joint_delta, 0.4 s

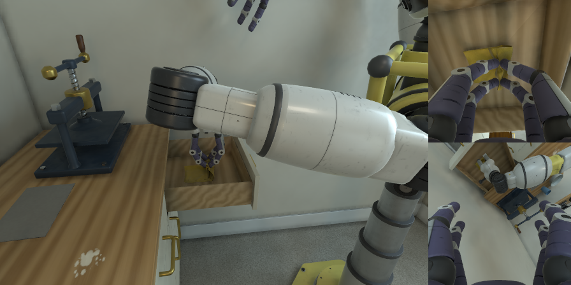R joints 159 10 -123 81 -27 60 136, 654 87 1360, 39 42 -82, -20 91 37, 202, tips 29 -117 235, 29 116 235, -29 116 235, -29 -116 235. L joints 104 33 -109 97 -80 75 -80, 717 207 755, 2 -2 -100, -79 -61 0, 0, tips 30 12 234, 29 -13 235, -29 -13 234, -29 14 234. Torso joints 483. Camera 82 948 1350, 56 -69 -46, -78 -62 -1

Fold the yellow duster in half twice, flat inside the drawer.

Rt500500500i500500500m500500500r500500500 L506509506466515529456501t500498499i500503499m500503499r500496499
